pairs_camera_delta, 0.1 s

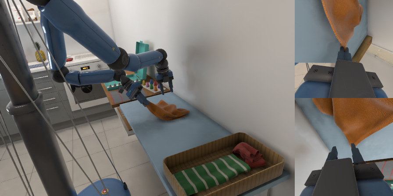R 119 -43 1163, 22 85 47, -95 29 -8, 46. L -7 30 1055, 68 72 -15, 46 -58 -67, 3. Base. Camera 540, -11 -91 -40

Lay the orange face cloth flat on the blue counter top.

R: position x=-2 y=-24 z=-16 rotation rx=-2.9 ry=-11.9 rz=-7.2 grip=+4 | L: position x=+0 y=+0 z=+0 rotation rx=-0.1 ry=-0.1 rz=+0.0 grip=-3 | base forward=+0 left=+0 turn_left=+0.0
